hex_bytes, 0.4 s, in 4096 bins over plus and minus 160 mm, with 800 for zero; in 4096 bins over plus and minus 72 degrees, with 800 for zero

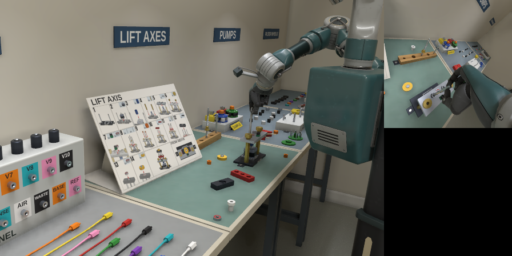R 239 323 1362, -2 100 6, -2 -6 100, 0, tips 18 36 106, 19 54 108, 7 44 63, -10 43 56, -22 42 51. Base. Camera 504, 1 27 96, 100 -5 0

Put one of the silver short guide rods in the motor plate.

7FD7F6815800800800FFF800800800800800800800800800800800800800800800800800800
